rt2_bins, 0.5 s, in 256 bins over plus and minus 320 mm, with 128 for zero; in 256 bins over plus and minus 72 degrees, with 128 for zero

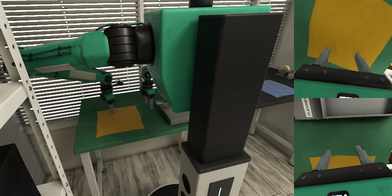R 426 89 75, -1 -1 -100, -98 -18 2, 70. L 433 322 79, 7 -6 -100, -98 -20 -5, 69. Base. Camera -468 299 580, 87 -20 -45, -24 -97 -3

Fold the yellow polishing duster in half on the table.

0 129 156 109 128 128 112 93 131 158 109 133 133 112 95 128 128 128
